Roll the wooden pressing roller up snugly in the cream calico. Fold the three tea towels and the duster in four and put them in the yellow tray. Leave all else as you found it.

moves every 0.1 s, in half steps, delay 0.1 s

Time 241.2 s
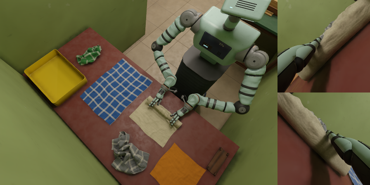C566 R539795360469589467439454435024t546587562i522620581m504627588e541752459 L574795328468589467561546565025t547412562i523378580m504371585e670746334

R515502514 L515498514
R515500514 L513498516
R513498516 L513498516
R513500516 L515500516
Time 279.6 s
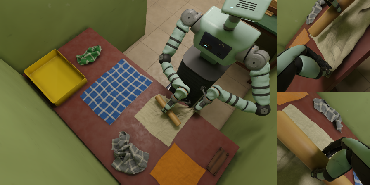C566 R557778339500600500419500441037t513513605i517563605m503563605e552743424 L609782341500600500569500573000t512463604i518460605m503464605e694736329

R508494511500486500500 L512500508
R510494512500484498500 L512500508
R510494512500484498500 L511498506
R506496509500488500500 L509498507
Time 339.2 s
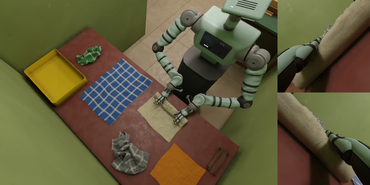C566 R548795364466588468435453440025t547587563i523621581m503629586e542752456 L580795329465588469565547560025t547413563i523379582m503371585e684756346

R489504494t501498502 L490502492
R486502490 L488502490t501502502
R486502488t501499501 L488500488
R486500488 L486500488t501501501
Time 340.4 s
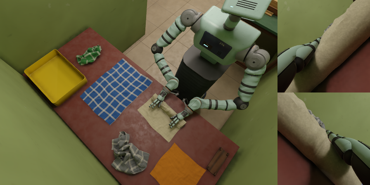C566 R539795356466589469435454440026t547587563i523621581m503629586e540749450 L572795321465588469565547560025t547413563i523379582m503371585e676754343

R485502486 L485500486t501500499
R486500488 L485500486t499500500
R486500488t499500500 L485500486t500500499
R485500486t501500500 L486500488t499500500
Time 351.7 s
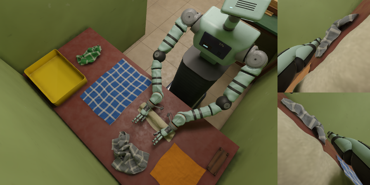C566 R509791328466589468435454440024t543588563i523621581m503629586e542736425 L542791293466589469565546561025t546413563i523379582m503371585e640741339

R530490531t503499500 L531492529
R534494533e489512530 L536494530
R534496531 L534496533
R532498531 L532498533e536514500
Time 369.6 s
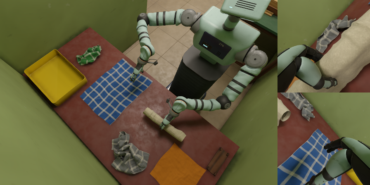C566 R503746389499600500432500427081t513489603i518590604m503590605e513708480 L548772310489598487558517580041t513489605i518435605m504435606e641742340

L555492478502476498500
L553494480500478498500
L551492481500478500500
L551492481502478500500
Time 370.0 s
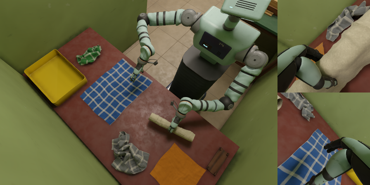C566 R503746389499600500432500427081t513489603i518590604m503590605e513708480 L560771305492599485543517589041t513489605i518435605m504435606e647746341

L551494481502476498500
L549494479502476498500
L547492480500478500500e513508502
L547492480500478500500e513506502
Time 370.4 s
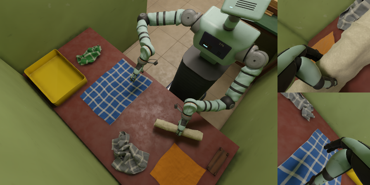C566 R503746389499600500432500427081t513489603i518590604m503590605e513708480 L571770301495599486527515595041t513489605i518435605m504435606e651749343

L547494478502476498500e509508507
L547494478502476498500e507508507
L547496478500478500500e509508507
L547494478500478500500e509506505
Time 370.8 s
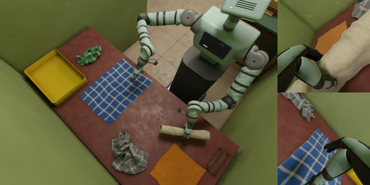C566 R503746389499600500432500427081t513489603i518590604m503590605e513708480 L582770295498599486508514599041t513489605i518435605m504435606e655752344

L546494476500476498500
L546496474500476498500
L546496472500478500500
L546496472500478500500
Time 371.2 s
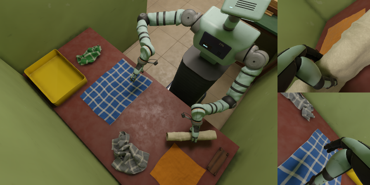C566 R503746389499600500432500427081t513489603i518590604m503590605e513708480 L591770290501599486493514599041t513489605i518435605m504435606e656753345

L544496472500476500500
L542496472500476500500i499527492
L538496475500478498500e501494492
L538494475500478500500
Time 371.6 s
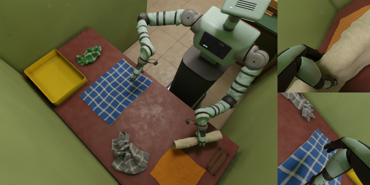C566 R503746389499600500432500427081t513489603i518590604m503590605e513708480 L602770283503599487473513595041t513489605i519436605m504435606e657753345

L538494475500478500500
L536496475500478500500i498527491
L536496475498476500500t504458484
L538496475498476498500
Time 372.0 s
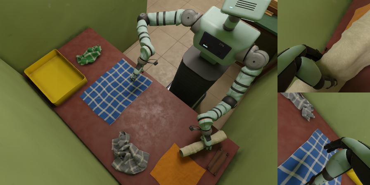C566 R503746389499600500432500427081t513489603i518590604m503590605e513708480 L610770277505599488457513590041t513489605i519436605m504435606e656753345

L538496473500478498500
L538496471500478500500
L543496468500478500500e502486479
L547496465500478500500e506484477
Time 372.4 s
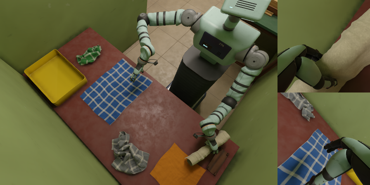C566 R503746388499600500432500427081t513489603i518590604m503590605e513708480 L617770272508599489444514582041t513489605i519436605m504435606e655751343

L548496461500478500500e506482477
L550496459498482500500e508480474
L550498459498486500500e516480475
L550498459500490500500
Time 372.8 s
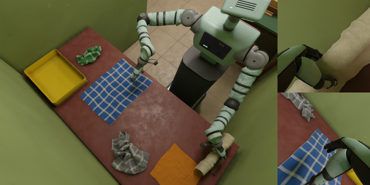C566 R503746388499600500432500427081t513489603i518590604m503590605e513708480 L628771263509599490432513572041t513489605i519436605m504435606e657748338

L544504464500494500500
L535510469
L526510477
L518504485
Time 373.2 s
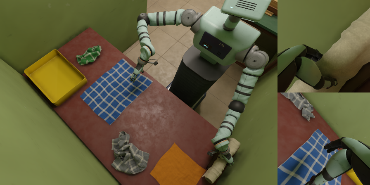C566 R503746388499600500432500427081t513489603i518590604m503590605e513708480 L637773254510599491428513568040t514489605i519436605m504435606e662744333

L509500494
hold
hold
hold
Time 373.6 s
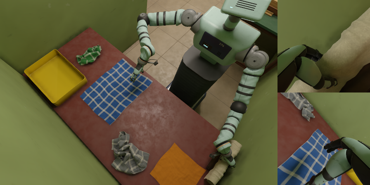C566 R503746388499600500432500427081t513489603i518590604m503590605e513708480 L640774252510599491428513568040t514489605i519436605m504435606e664743332

hold
hold
L499494504
hold
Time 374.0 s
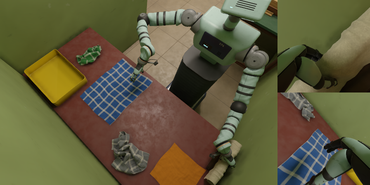C566 R503746388499600500432500427081t513489603i518590604m503590605e513708480 L640774252510599491428514568040t514489605i519436605m504435606e664744332

hold
hold
hold
hold
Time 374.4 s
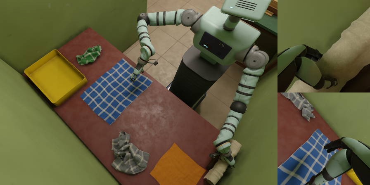C566 R503746388499600500432500427081t513489603i518590604m503590605e513708480 L639774252510599491428514568040t514489605i519436605m504435606e663744332

L504494499498498498500
L508494497495498497500
L509494494495500495500
L511496494493500493500
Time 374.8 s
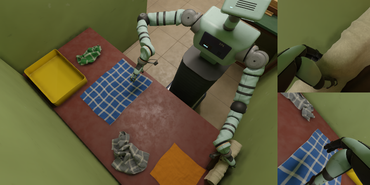C566 R503746388499600500432500427081t513489603i518590604m503590605e513708480 L640774251512599489428516567040t514489605i519436605m504436606e664743332

L511496494492500491500
L510496496492500491500
L506502499493500495500
L502508502
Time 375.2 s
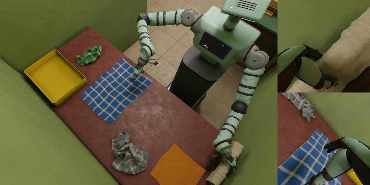C566 R503746388499600500432500427081t513489603i518590604m503590605e513708480 L642775250518597483429525566040t514489605i519436605m504436606e665743332

L501510504498500498500
L497510505
L493506509
L492502512
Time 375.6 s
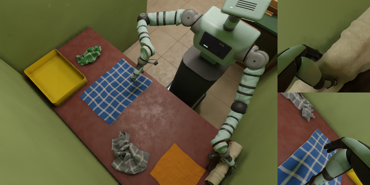C566 R503746388499600501431500427081t513489603i518590604m503590605e513708480 L642778250519597482430526566040t514489605i519436605m504436606e664744333

L492502512
L490504514
L490504512
L492502512502498502500
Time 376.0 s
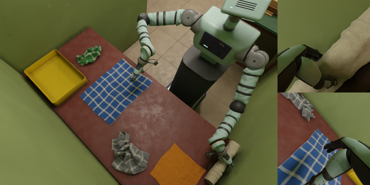C566 R503746388499600500432500427081t513489603i518590604m503590605e513708480 L639780252519597482430526566040t514489605i519436605m504436606e663745334

L492504512
L492506510502500502500
L493506509e500498498
L495506509500500502500
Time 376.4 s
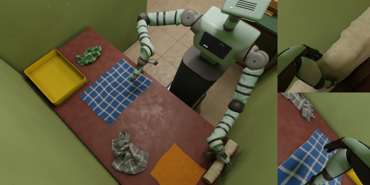C566 R503746388499600500432500427081t513489603i518590604m503590605e513708480 L637782254518597484429524566040t514489605i519436605m504436606e662746335

L499506506503500504500
L499504504
hold
L500496502
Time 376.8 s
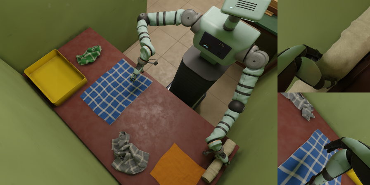C566 R503746388499600500431500427081t513489603i518590604m503590605e513708480 L637784255517597485429522566040t514489605i519436605m504436606e662746335

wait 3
L502498502
L502500502
L500500502
L500500502
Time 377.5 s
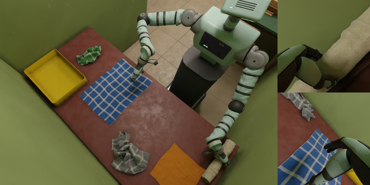C566 R503746388499600500432500427081t513489603i518590604m503590605e513708480 L637785255517597485429522566040t514489605i519436605m504436606e662746335

L500500502
L503500504
L503500504
L500502502
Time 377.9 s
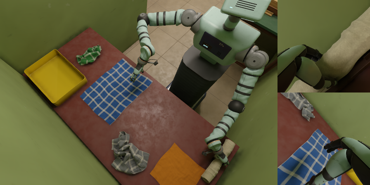C566 R503746388499600500432500427081t513489603i518590604m503590605e513708480 L637786255517597485429522566040t514489605i519436605m504436606e662746335

L500502502
L500496502
hold
hold
